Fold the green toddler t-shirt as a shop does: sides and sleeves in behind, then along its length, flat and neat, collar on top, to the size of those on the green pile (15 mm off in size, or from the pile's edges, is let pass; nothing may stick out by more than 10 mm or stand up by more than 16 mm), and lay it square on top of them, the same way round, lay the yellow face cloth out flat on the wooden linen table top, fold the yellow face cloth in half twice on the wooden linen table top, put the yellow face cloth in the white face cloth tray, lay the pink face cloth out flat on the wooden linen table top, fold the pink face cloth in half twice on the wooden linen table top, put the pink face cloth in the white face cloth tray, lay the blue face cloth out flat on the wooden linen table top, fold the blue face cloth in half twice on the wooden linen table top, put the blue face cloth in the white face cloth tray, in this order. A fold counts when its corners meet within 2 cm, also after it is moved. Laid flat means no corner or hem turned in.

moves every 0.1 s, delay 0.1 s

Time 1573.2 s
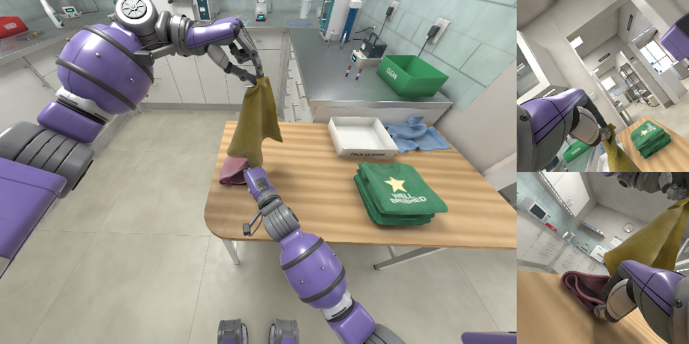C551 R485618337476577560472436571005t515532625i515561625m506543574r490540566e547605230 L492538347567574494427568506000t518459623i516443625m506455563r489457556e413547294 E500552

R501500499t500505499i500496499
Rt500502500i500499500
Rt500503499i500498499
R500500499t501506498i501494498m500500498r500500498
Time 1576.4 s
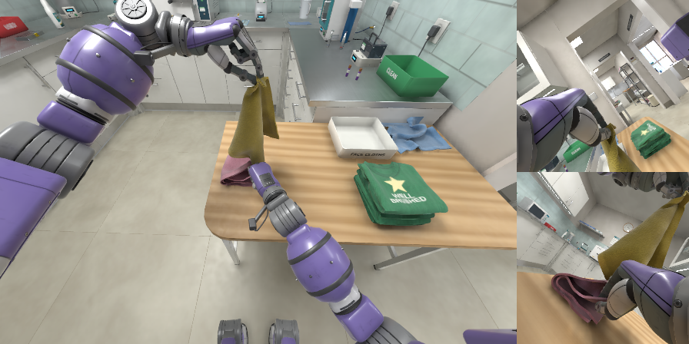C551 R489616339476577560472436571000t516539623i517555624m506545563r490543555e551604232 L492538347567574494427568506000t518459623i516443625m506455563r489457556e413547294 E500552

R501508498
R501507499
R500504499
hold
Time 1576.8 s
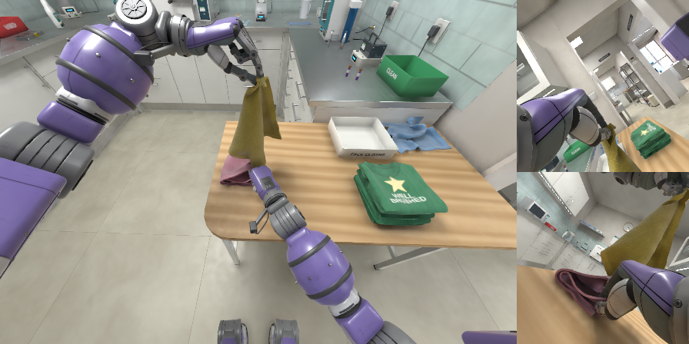C551 R490619338476577560472436571000t516539623i517555624m506545563r490543555e550604231 L492538347567574494427568506000t518459623i516443625m506455563r489457556e413547294 E500552

hold
hold
hold
hold
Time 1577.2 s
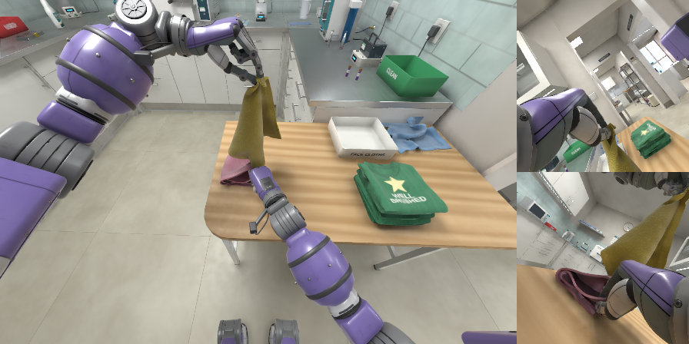C551 R489619338476577560472436571000t516539623i517555624m506545563r490543555e550604230 L492538347567574494427568506000t518459623i516443625m506455563r489457556e413547294 E500552

hold
hold
hold
hold
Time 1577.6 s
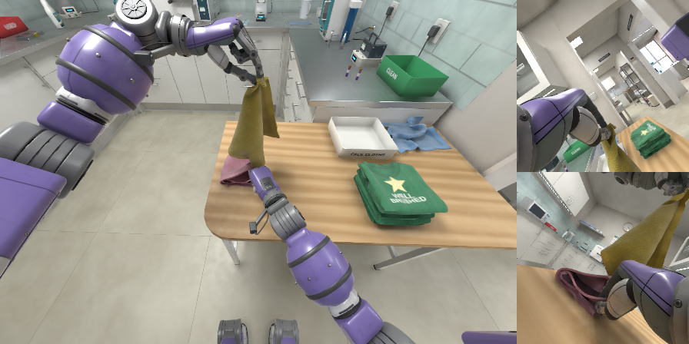C551 R489619338476577560472436571000t516539623i517555624m506545563r490543555e550604230 L492538347567574494427568506000t518459623i516443625m506455563r489457556e413547294 E500552

hold
hold
hold
hold
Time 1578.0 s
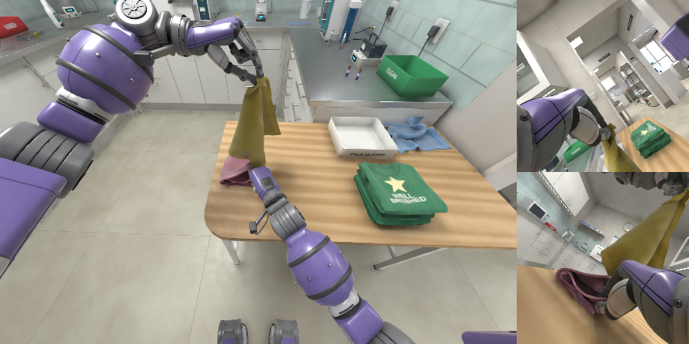C551 R489619338476577560472436571000t516539623i517555624m506545563r490543555e550604230 L492538347567574494427568506000t518459623i516443625m506455563r489457556e413547294 E500552

R500500501
R500499501
R499498501500499500500t500506498i500494498
R499498501i500495498
Rt500503499i500497499m500500502r500499502
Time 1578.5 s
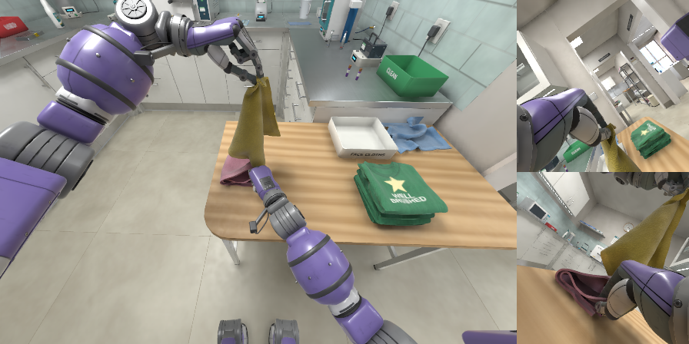C551 R489619338476577560471436571000t516539623i516555624m506545563r490543555e551604231 L492538347567574494427568506000t518459623i516443625m506455563r489457556e413547294 E500552

R500499501t500499500i500502500m500499507r500499505e503500503
R500499499t499496501i499504501m500499506r500496507e503500501
R501500496t499495501i499505501m500499508r500497507e503500497
R502501493r500499506
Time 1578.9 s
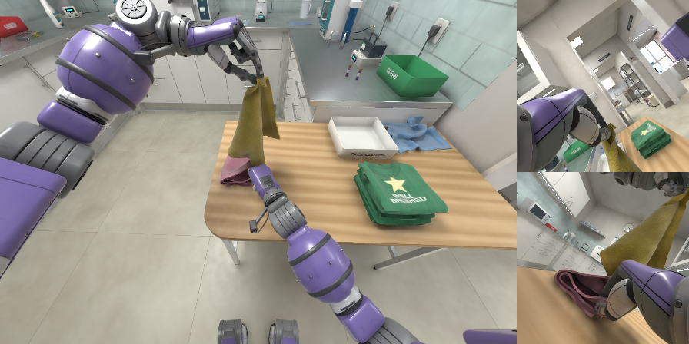C551 R489618338476577560471436571000t515536624i516558625m507544569r490540561e552604232 L492538347567574494427568506000t518459623i516443625m506455563r489457556e413547294 E500552

R502501493
R502500494t500499500m500500502
R503500493t500499500
R506500487501499500500
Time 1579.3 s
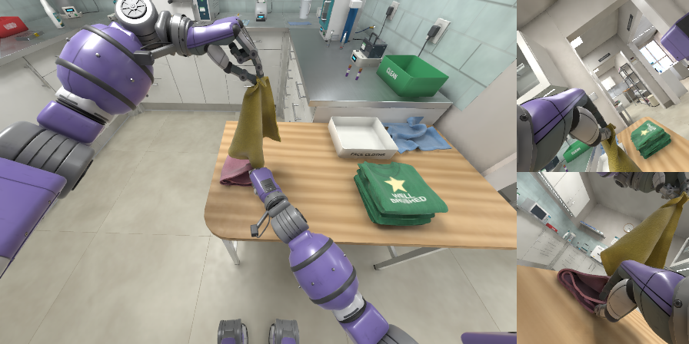C551 R490618335476577560471436571003t515534624i515561625m507543574r490540566e552604230 L492538347567574494427568506000t518459623i516443625m506455563r489457556e413547294 E500552

R508499480502498500500t500499500i500501500
R510499477502498501500
R511498478503498501500t500497500i499503500
R511498482503499500500
